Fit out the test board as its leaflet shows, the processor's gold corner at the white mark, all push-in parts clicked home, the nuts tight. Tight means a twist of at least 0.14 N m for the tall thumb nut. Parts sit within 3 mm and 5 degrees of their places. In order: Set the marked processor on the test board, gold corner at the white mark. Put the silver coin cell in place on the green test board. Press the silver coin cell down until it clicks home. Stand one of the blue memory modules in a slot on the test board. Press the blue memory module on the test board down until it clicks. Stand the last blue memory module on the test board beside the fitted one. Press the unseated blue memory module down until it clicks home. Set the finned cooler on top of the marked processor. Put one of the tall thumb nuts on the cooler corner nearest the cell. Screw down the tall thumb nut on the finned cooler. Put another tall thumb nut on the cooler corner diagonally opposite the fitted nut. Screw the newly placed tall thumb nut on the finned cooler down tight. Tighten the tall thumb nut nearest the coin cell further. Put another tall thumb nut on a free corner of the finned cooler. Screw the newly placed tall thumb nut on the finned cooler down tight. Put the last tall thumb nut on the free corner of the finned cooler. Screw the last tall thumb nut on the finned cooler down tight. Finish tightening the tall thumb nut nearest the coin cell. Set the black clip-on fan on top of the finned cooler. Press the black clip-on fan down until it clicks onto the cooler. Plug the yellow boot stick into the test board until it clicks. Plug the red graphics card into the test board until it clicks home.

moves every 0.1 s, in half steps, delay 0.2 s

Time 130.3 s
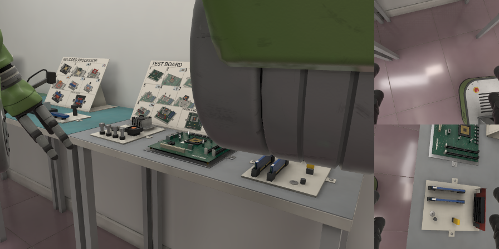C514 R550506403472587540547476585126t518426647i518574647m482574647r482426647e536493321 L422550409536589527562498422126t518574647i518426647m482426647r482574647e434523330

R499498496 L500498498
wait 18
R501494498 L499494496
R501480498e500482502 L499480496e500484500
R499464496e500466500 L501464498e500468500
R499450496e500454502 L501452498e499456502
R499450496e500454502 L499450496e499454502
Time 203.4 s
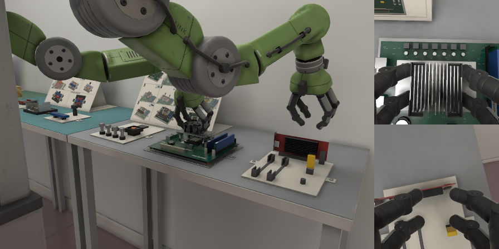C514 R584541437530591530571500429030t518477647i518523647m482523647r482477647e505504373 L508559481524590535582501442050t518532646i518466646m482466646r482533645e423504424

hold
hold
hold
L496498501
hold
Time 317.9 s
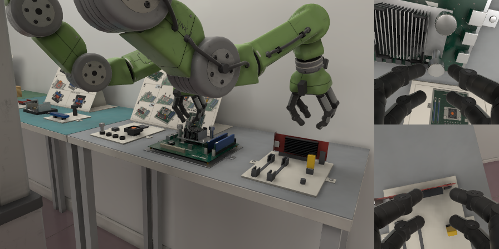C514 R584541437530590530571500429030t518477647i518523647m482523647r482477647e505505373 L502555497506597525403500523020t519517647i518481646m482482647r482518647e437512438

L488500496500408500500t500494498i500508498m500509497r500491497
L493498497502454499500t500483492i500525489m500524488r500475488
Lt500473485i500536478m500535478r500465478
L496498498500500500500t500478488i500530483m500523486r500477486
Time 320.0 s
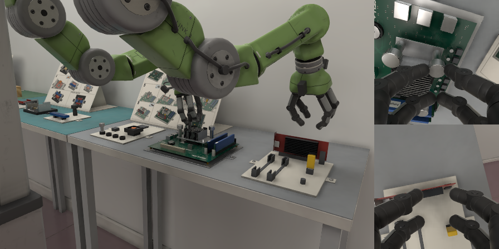C514 R584541437530590530571500429030t518477647i518523647m482523647r482477647e505505373 L505556491521597486556500583015t519515647i518484646m482493644r482507644e438507448

L487498492500620500500t499496498i500504499m500497501r500503501
L485498496500620500500t500494498i500506498m500500501r500501500
L483498497500622500500t500492497i500510497m500504499r500496499
L486498500502622499500t500496499i500505498m500503499r500498499
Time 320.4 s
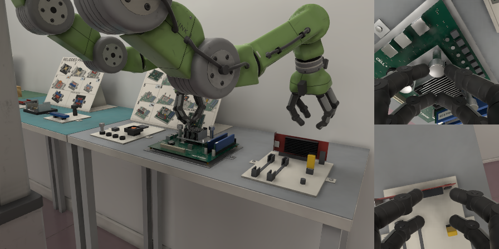C514 R584541437530590530571500429030t518477647i518523647m482523647r482477647e505505373 L502556489502597474600500508015t518515647i518484646m482492644r482508644e446498453

L486498505502620499500t499500500i500499500m500500499r500500501
L490498503500566500500t500502500m500498500r500502500
L498496497500474500500t500502500i500499500m500497500r500503500
L507496495500406500500t500503500i500498500m500496500r500503500
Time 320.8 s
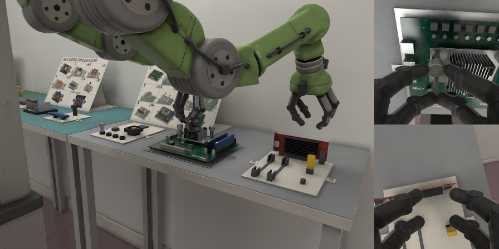C514 R584541437530590530571500429030t518477647i518523647m482523647r482477647e505505373 L499556490482597482572500431017t518515647i518482647m482493644r482508644e450492452

L509496496499382498500t500503500i500497500m500496500r500504500
L510496497499380498500t500504500i500497500m500494501r500507501
L510496500500378500500i500499500m500493502r500508502
L508498501500378500500m500493502r500507502
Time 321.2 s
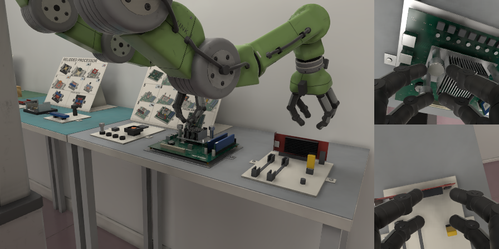C514 R584541437530591530571500429030t518477647i518523647m482523647r482477647e505505373 L502555489497597474599500489023t518519647i518480647m482489644r482511644e445498453

L508498504500380500500m500494502r500505502
L507498507500380500500r500503501
L507498510499380498500
L503500510499378498500r500502500
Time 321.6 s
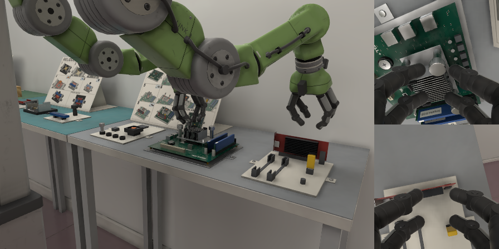C514 R584541437530590530571500429030t518477647i518523647m482523647r482477647e505505373 L505555491518597482571500571026t518521647i518479647m482481646r482519646e438507447

L498500511500378500500m500499500
L496500512500380500500
L495500511500380500500
L493498510500378500500
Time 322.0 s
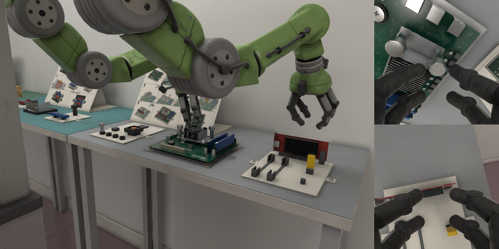C514 R584541437530590530571500429030t518477647i518523647m482523647r482477647e505505373 L505555494526597503489500599026t518521647i518479647m482480646r482521647e433512440

L490498507499380498500
L487500506499380498500t500495500i500505500m500505500r500495500
L486502505500378500500
L486502500500378500500t500495500i500505500r500495500
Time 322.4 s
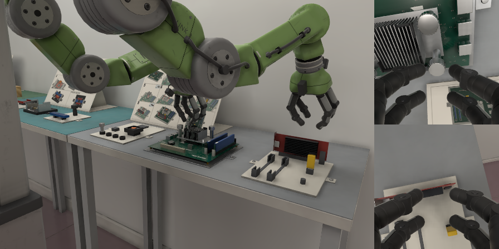C514 R584541437530590530571500429030t518477647i518523647m482523647r482477647e505505373 L504555497514597522416500554025t518521647i518479647m482479646r482521647e435513438

L484502499500380500500t500496498i500506498m500506498r500494498
L486502498500406500500t500485493i500522490m500521490r500479490
L493500497500454500500t500476488i500535480m500533481r500467481
L496498498t500473486i500539476m500532480r500468480
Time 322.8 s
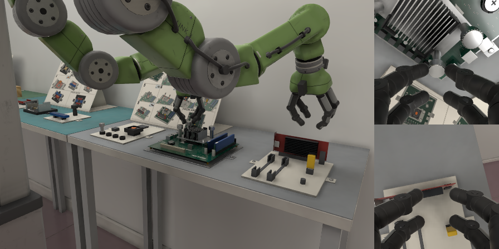C514 R584541437530590530571500429030t518477647i518523647m482523647r482477647e505505373 L500556497492597525405500470016t518516646i518484647m482486646r482514646e442509440

Lt500473485m500527483r500473483
Lt500474486i500537478m500525485r500475485
L497498500500500500500t500476488i500535480m500523487r500477487
L497498500500508500500t500478490i500532483m500520489r500480489
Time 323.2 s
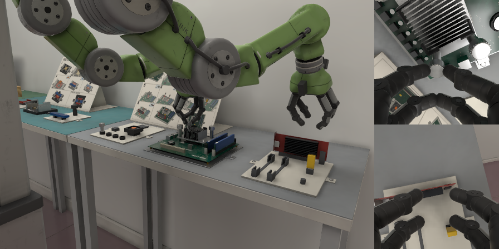C514 R584541437530590530571500429030t518477647i518523647m482523647r482477647e505505373 L500556497490597524409500459013t518514645i518485646m482495641r482505641e443509440

L503498500500550500500t500479490i500531484m500519489r500481489
L507498500500594500500t500481491i500529485m500517490r500482490
L509498499500616500500t500482492i500527487m500515492r500484492
L509498496500620500500t500483492i500525488m500513493r500486493
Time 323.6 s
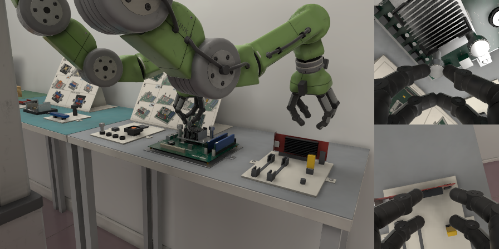C514 R584541437530591530571500429030t518477647i518523647m482523647r482477647e505505373 L501556497495597525402500483013t518514646i518485646m482495642r482505642e440511438

L510498493499620498500t500484493i500524489m500512494r500487494
L509498491499622498500t500485493i500523489m500511494r500488494
L506498488500620500500t500485494i500522490m500511495r500489495
L504498488502620499500t500486494m500510495
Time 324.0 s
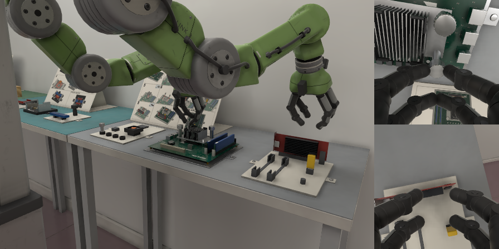C514 R584541437530590530571500429030t518477647i518523647m482523647r482477647e505505373 L504556496517597519424500566013t518514646i518485646m482495642r482506643e434513438

L502498486500620500500i500521491r500490495
L500498486500620500500t500487495i500520492m500509496r500491496
L495498486500620500500i500519492m500508496r500492496
L492498486500620500500t500488495
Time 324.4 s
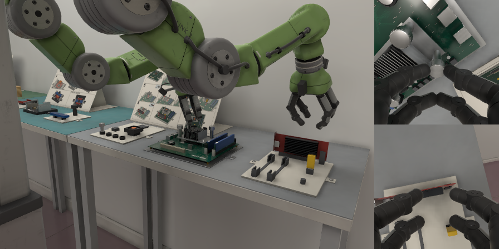C514 R584541437530590530571500429030t518477647i518523647m482523647r482477647e505505373 L506556493525597499504500600014t518515646i518485646m482495642r482506643e435510443

L491498487500622500500i500517493m500506497r500493497
L489498488500622500500t500489496i500516494m500505498r500494498
L487498492500620500500i500515494r500495498e536464526
L485498493502620499500t500490496m500505498e538466522
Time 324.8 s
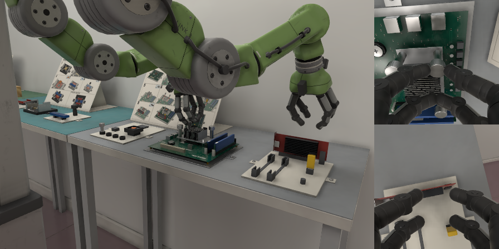C514 R584541437530590530571500429030t518477647i518523647m482523647r482477647e505505373 L504556490515597479580500560014t518515646i518485646m482494643r482506643e441503450

L485498496500622500500i500514494m500504498r500496498
L484498499500622500500t500493497i500510496m500503499r500497499
L487498502500622500500t500498499i500504499m500501500r500499500
L488498504500604500500t500501500i500499500m500499500r500501500
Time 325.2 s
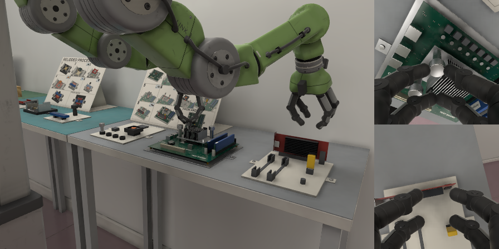C514 R584541437530590530571500429030t518477647i518523647m482523647r482477647e505505373 L501556490493597475597500475014t518515646i518485646m482494643r482506643e448495453

L494496499500522500500t500502500m500499500r500501500
L504496495502432499500t500502501i500499500m500498500r500502500
L508496494499388498500t500503500i500499499m500498500r500502500
L508496497499380498500t500504500i500497499m500493500r500507500
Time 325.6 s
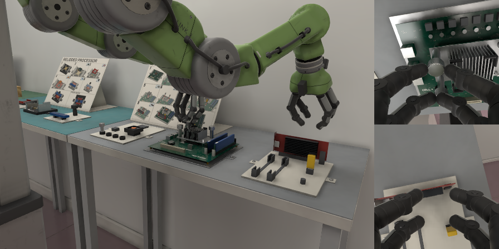C514 R584541437530590530571500429030t518477647i518523647m482523647r482477647e505505373 L500556490484597480579500439018t519516646i518482647m482492643r482508644e449494453

L509498499500382500500i500496500m500491502r500509502
L510498500500380500500i500498500m500490502r500509502
L510498503500380500500m500493502r500507502
L507498507500378500500
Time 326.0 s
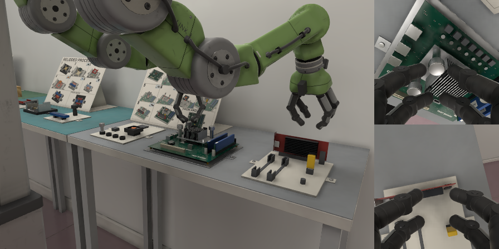C514 R584541437530591530571500429030t518477647i518523647m482523647r482477647e505505373 L503555489506597475598500522025t519520646i518479646m482486644r482515645e442502451

L507498510500378500500m500497501r500503501
L504500509499378498500
L503498510499380498500
L498500511500380500500
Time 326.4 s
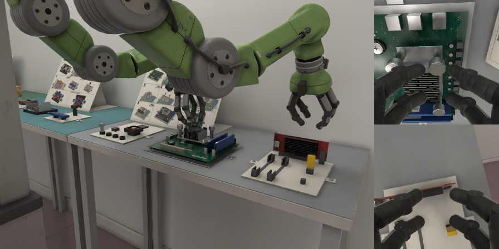C514 R584541437530590530571500429030t518477647i518523647m482523647r482477647e505505373 L505555492523597489543500590026t519521646i518479646m482480646r482520646e435510445

L495498513500380500500
L493500510500378500500
L491498509500380500500
L489500508500380500500t500498500i500502500m500502500r500498500
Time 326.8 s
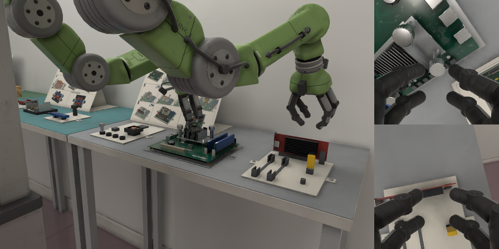C514 R584541437530590530571500429030t518477647i518523647m482523647r482477647e505505373 L505555495524597509467500595026t519521646i518479646m482479646r482520646e433513440

L487500506499380498500t500495500i500505500m500504500r500496500
L487502502499380498500r500496500
L484502499500380500500t500496500i500505500m500504500r500496500
L486502498500388500500t500499500i500501500m500501500r500499500
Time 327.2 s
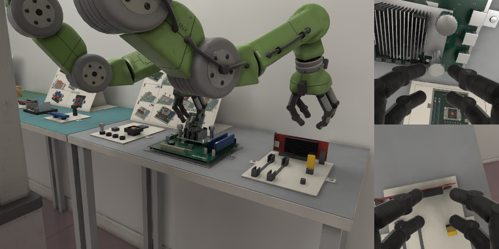C514 R584541437530590530571500429030t518477647i518523647m482523647r482477647e505505373 L503555497506597525403501523020t519518646i518482646m482481646r482518646e438512438

L490500497500430500500t500486494i500521491m500520492r500480491
L493498497500474500500t500473485i500538477m500536478r500463478
L496498498t500469481i500543470m500539473r500460472
Lt500473485i500539476m500526483r500474483
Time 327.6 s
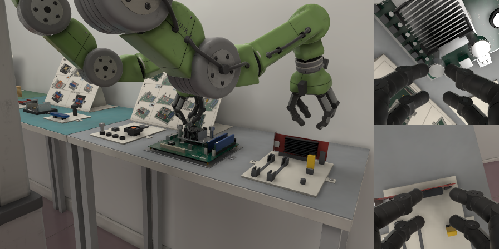C514 R584541437530591530571500429030t518477647i518523647m482523647r482477647e505505373 L500556497490597524409500460014t519515646i518484646m482492643r482507643e443509440

L497496500500510500500t500476488i500535480m500523487r500477487
L503496500500550500500t500477489i500534481m500522488r500479488
L508496501500594500500t500478489i500533482m500521488r500480488
L510496500500616500500t500479490i500531484m500519489r500481489
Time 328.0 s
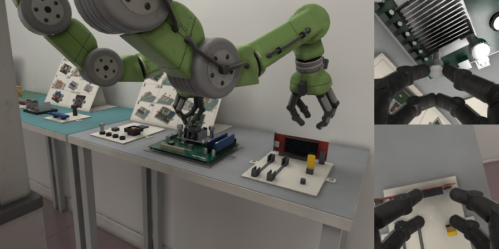C514 R584541437530590530571500429030t518477647i518523647m482523647r482477647e505505373 L500556497491597524406500465013t519514645i518485646m482494642r482504642e441510439

L509498496500620500500t500480491i500528486m500517491r500484491
L510498493500620500500t500482492i500527487m500515492r500485493
L509498491499620498500t500483492i500525488m500514493r500487493
L506498488499620498500t500484493i500523489m500512494r500488494
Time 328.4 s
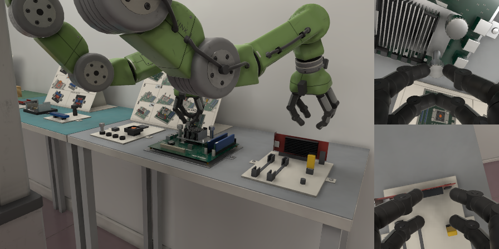C514 R584541437530590530571500429030t518477647i518523647m482523647r482477647e505505373 L503556497509597524407500537013t519514646i518485646m482494642r482505642e436512438

L505498487500620500500t499485494i500521491m500510495r500490495
L502498486500620500500t499486494i500520491m500509496r500491496
L500498486500622500500t500487494i500519492r500492496
L497498485502620499500t500487495i500518493m500508497r500493497
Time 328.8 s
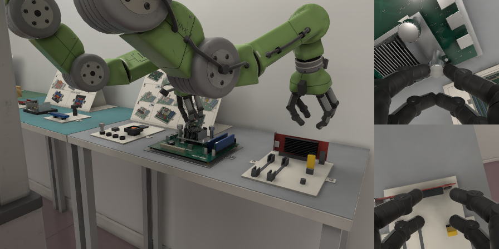C514 R584541437530590530571500429030t518477647i518523647m482523647r482477647e505505373 L506556494525597505481500598013t519515646i518485646m482494643r482505642e434511441

L494498485502620499500t500488495i500517493m500507497r500494497
L491498487500620500500m500506497e532470534
L489498488500620500500t500489496i500516494m500505498r500495498e537468535
L487498492500622500500i500515494r500496498
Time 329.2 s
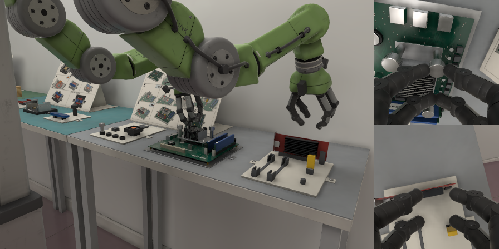C514 R584541437530590530571500429030t518477647i518523647m482523647r482477647e505505373 L505556491520597484565500576014t519515646i518485646m482494643r482505643e439506448

L485498493500622500500t500490496
L485498496500622500500i500514495m500504499r500497499
L484498499500622500500t500493497i500510496m500502499r500498499
L486498500502622499500t500498499i500504499m500501500r500499500
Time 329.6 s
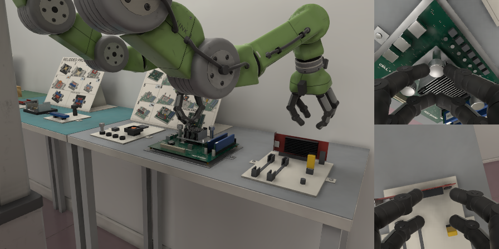C514 R584541437530590530571500429030t518477647i518523647m482523647r482477647e505505373 L502556490500597474600500497014t519515646i518484646m482493643r482506643e446498453

L488498504502604499500t500501500i500499500m500499500r500500499
L494496499500522500500t500502500m500499500r500501500
L503496493500432500500t500503501i500499500m500498500r500502500
L508496494500388500500t500503500i500499499m500498499r500503500
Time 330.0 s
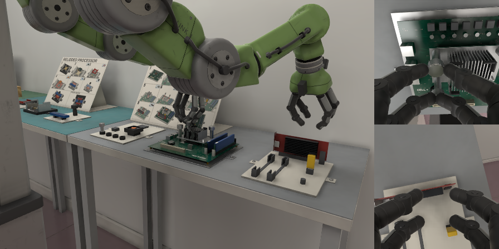C514 R584541437530590530571500429030t518477647i518523647m482523647r482477647e505505373 L499556490482597482570499429017t519515646i518482647m482492644r482507643e450493453

L508496497500380500500t500504500i500497499m500493500r500507501
L510496500500380500500t499503500i500496499m500491502r500509502
L510498500500380500500i500498500m500491503r500509503
L510498503500380500500m500493502r500507502
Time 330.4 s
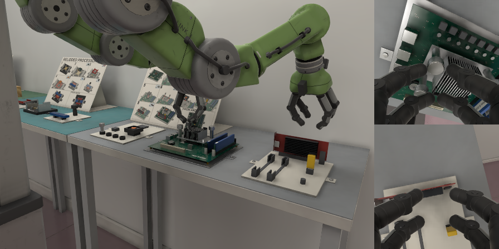C514 R584541437530590530571500429030t518477647i518523647m482523647r482477647e505505373 L502555489500597474600500501023t519519646i518480646m482488643r482511643e444500452

L507500507500380500500t500501500r500505502
L506500508499378498500m500497501
L504500509499378498500
L501498512500380500500r500501500
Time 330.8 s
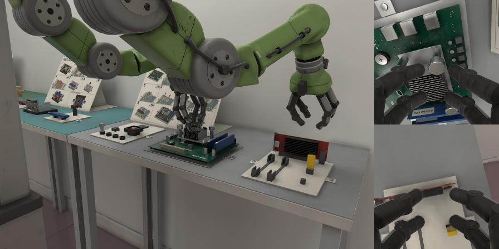C514 R584541437530590530571500429030t518477647i518523647m482523647r482477647e505505373 L505555491520597484562500578026t518521647i518479646m482480646r482519646e437508446

L499498513500380500500
L496498512500380500500
L493500510499378498500
L490500510499380498500
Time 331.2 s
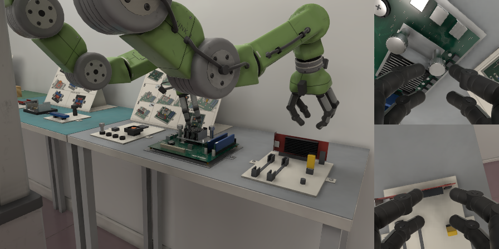C514 R584541437530590530571500429030t518477647i518523647m482523647r482477647e505505373 L506555494525597506478500598026t518521647i518479646m482479647r482521647e433513440

L489500508500380500500t500497500i500502500m500503500r500497500
L486500505500378500500t500495500i500504500m500505500r500495500
L487500502500378500500t500495500m500505500
L484502499500378500500t500496500i500504500m500505500r500496500
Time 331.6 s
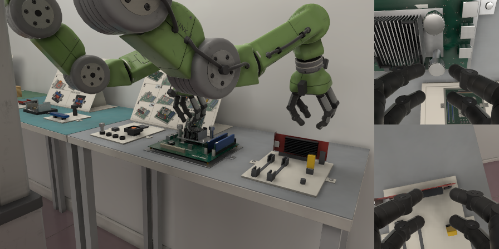C514 R584541437530590530571500429030t518477647i518523647m482523647r482477647e505505373 L504555497514597522416500554025t518520647i518479646m482479647r482520647e435513438

L486502498500388500500t500499500i500501500m500501500r500499500
L490500497500430500500t500491496i500512495m500512495r500488495
L496498498500474500500t500481491i500527487m500526487r500474487
Lt500475486i500534480m500533480r500467480
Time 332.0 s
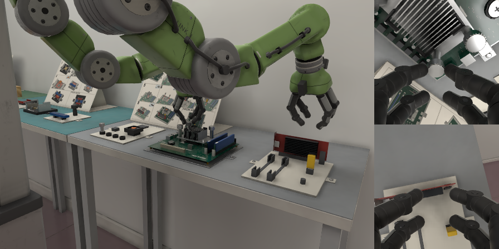C514 R584541437530590530571500429030t518477647i518523647m482523647r482477647e505505373 L500556497490597524407500463018t518516647i518482646m482485647r482515646e443509440

Lt500477488i500531483m500523486r500477486
L499498498499510498500t500478489i500529485m500520489r500480489
L503498500499550498500t500479490i500528486m500519490r500481490
L507496500500594500500
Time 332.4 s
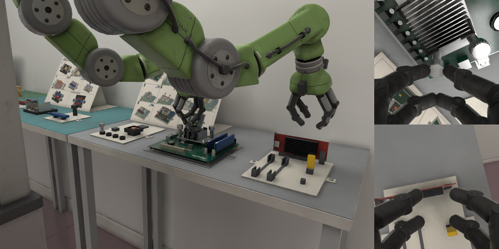C514 R584541437530590530571500429030t518477647i518523647m482523647r482477647e505505373 L500556497489597524409500459013t518514646i518485645m482495642r482505642e443509440

L510496497500616500500t500480491i500527487m500518490r500482490
L511498495500620500500t500481492i500526488m500517491r500483491
L510498493502620499500t500482492i500524489m500515492r500484492
L507498490499620498500t500483492i500523490m500514493r500486493
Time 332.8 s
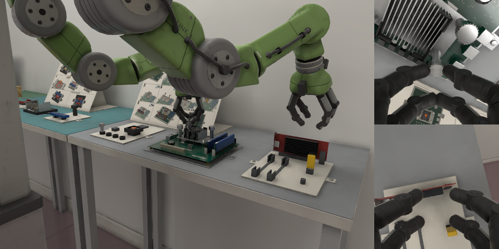C514 R584541437530591530571500429030t518477647i518523647m482523647r482477647e505505373 L503556497507597525404500527013t518514646i518485645m482495642r482505642e436513438

L506498488500622500500t500485494i500520492m500511495r500489495
L505498487500620500500t500487494i500517493m500509496r500491496
L501498484500620500500t500488495i500515494m500507497r500493497
L500498486500620500500t500490496i500513495m500505498r500495498
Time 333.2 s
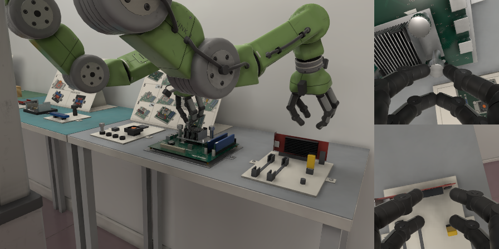C514 R584541437530590530571500429030t518477647i518523647m482523647r482477647e505505373 L505556495524597510460500592013t518514646i518485646m482494643r482505643e433513440

L495498486500620500500t500490496i500511496m500504498r500496498
L492498486500622500500t500491497i500510497m500503499r500497499
L491498487500620500500t500492497i500509497m500502499r500498499e530470535
L487498489500620500500e535468532
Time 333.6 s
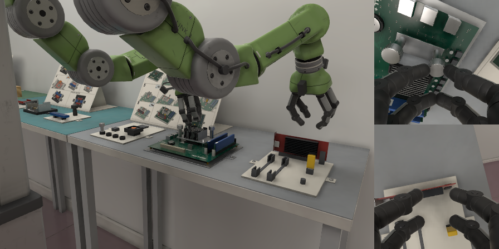C514 R584541437530590530571500429030t518477647i518523647m482523647r482477647e505505373 L505556492523597488546500589014t518515647i518485646m482494643r482506643e437507447

L487498492500620500500t500493497i500508497m500501499r500499499e538464529
L485498493500622500500i500507498m500501500r500499500
L485498496500622500500m500501500r500499500
L484498499500620500500t500495498i500507498
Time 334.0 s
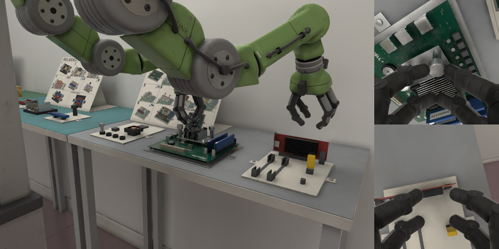C514 R584541437530590530571500429030t518477647i518523647m482523647r482477647e505505373 L503556490505597475598500520015t519515646i518484646m482493643r482507643e445500452

L485498503502620499500t500498499i500502499m500501499r500499499
L486498505499612498500t500501500i500500499m500500499r500500499
L490498503500572500500t500502500i500499500m500499500r500501500
L494500499500528500500t499503501i500499500m500498500r500502500
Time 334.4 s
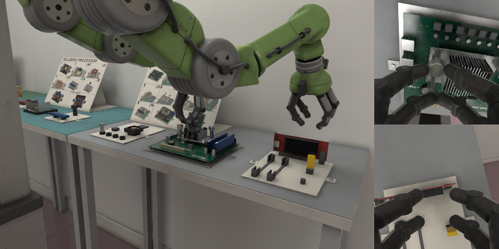C514 R584541437530590530571500429030t518477647i518523647m482523647r482477647e505505373 L499556490484597480577500437015t519514646i518483646m482493644r482507644e451493453

Lt500503500i500498500m500497500r500503500
L497498500t500504500i500496500m500493501r500507501
Li500495500m500491502r500509502
L499498498500486500500i500497500m500491502r500509502
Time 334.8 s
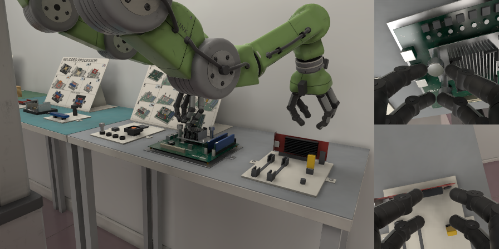C514 R584541437530590530571500429030t518477647i518523647m482523647r482477647e505505373 L499556490480597484562500421021t519518646i518481646m482491643r482509643e451493452

L501496494502446499500t500501500i500501500m500493502r500507502
L505492494503410498500i500502500
L505494494502394499500r500503501
L507498495502392499500
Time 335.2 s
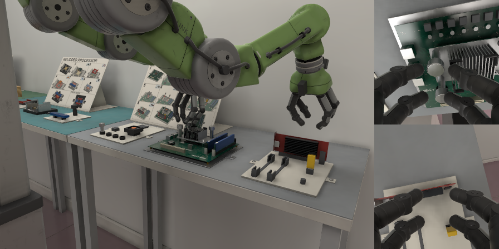C514 R584541437530591530571500429030t518477647i518523647m482523647r482477647e505505373 L500556490485597480580500440026t519520646i518478646m482481646r482519646e449495453

L509498499502392499500
L510498500502390499500m500499500
L510500500503392500500
L508502504501392502500
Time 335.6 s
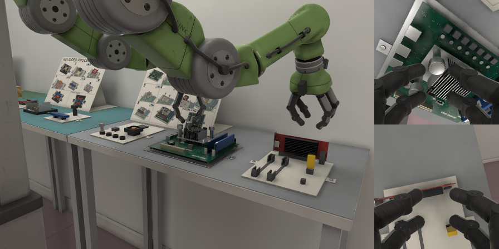C514 R584541437530590530571500429030t518477647i518523647m482523647r482477647e505505373 L502555489504597477599500516025t519521646i518479646m482480646r482521646e443502451

L507502507501392502500
L506504508501390502500
L504504509501390502500
L501504509500404500500
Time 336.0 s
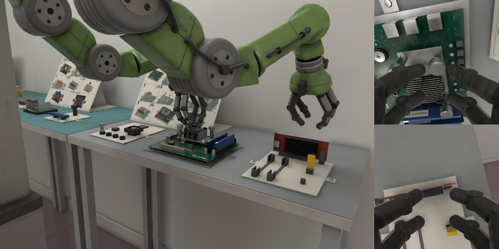C514 R584541437530590530571500429030t518477647i518523647m482523647r482477647e505505373 L505556491518598488557500582025t519521646i518479646m482479646r482521646e438509446

L499504506500444500500
L498504501t500497500i500503500m500503500r500497500
Lt500496500i500504500m500504500r500496500
Lt500496500i500504500r500496500
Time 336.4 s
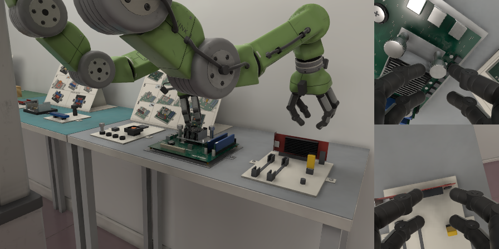C514 R584541437530590530571500429030t518477647i518523647m482523647r482477647e505505373 L506557493521598499505500600025t519521646i518479646m482479646r482521646e436511443

Lt500496500i500505500m500504500r500496500
Lt499500500i500505500m500504500r500496500
Li500499500m500504500r500496500
Lt500501500i500499500m500504500r500495500
